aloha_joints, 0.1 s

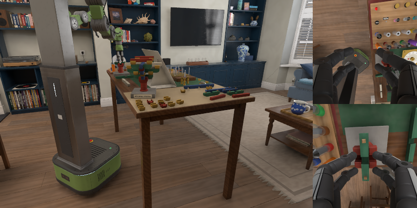R joints -27 18 44 36 142 115 -59, 564 52 972, 6 4 -100, -67 -74 -7, 30, tips 18 -23 147, 18 23 146, -18 24 146, -18 -23 146. L joints 14 35 65 16 113 156 -129, 614 331 1201, 0 0 -100, 67 -74 0, 44, tips 18 30 146, 18 -30 147, -18 -30 147, -18 30 147. Torso joints 841. Base. Camera -872 -1204 1158, 81 48 -33, 50 -86 -1
[0.245, 0.609, 1.138, 0.274, 1.980, 2.719, -2.247, 0.35, 0.018, 0.030, 0.146, 0.018, -0.030, 0.147, -0.018, -0.030, 0.147, -0.018, 0.030, 0.147, -0.474, 0.309, 0.763, 0.634, 2.485, 2.001, -1.025, 0.24, 0.018, -0.023, 0.147, 0.018, 0.023, 0.146, -0.018, 0.024, 0.146, -0.018, -0.023, 0.146, 0.841, 0.000, 0.000, 0.000]

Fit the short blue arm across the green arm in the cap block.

[0.245, 0.606, 1.143, 0.273, 1.979, 2.720, -2.248, 0.35, 0.018, 0.030, 0.146, 0.018, -0.030, 0.147, -0.018, -0.030, 0.147, -0.018, 0.030, 0.147, -0.476, 0.273, 0.892, 0.612, 2.392, 2.156, -1.163, 0.20, 0.018, -0.019, 0.146, 0.018, 0.018, 0.145, -0.018, 0.019, 0.145, -0.018, -0.018, 0.145, 0.841, 0.000, 0.000, 0.000]
